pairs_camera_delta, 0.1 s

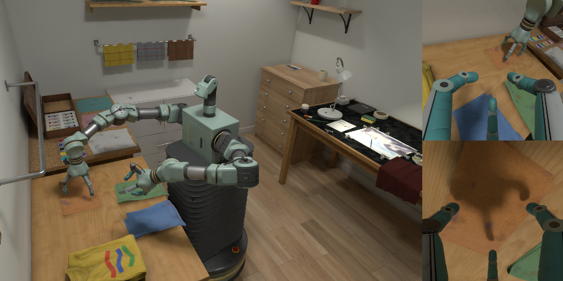R -629 229 1496, -5 87 49, 89 -19 42, 130, tips 0 -73 147, 63 37 147, -63 37 147. L -344 194 1269, -83 34 45, -19 -92 36, 59, tips 0 38 146, 33 -19 146, -32 -19 146. Base. Camera 1822, 4 -86 -50

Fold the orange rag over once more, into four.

R: position x=-1 y=+11 z=+7 rotation rx=+0.7 ry=+0.2 rz=-0.3 grip=-1 thumb thumb_x=+0 thumb_y=+0 thumb_z=+0 index index_x=+0 index_y=+0 index_z=+0 middle middle_x=+0 middle_y=+0 middle_z=+0 | L: position x=+0 y=-8 z=+0 rotation rx=-8.5 ry=+4.9 rz=+5.8 thumb thumb_x=+0 thumb_y=+0 thumb_z=+0 index index_x=+0 index_y=+0 index_z=+0 middle middle_x=+0 middle_y=+0 middle_z=+0 | base forward=+0 left=+0 turn_left=+0.0
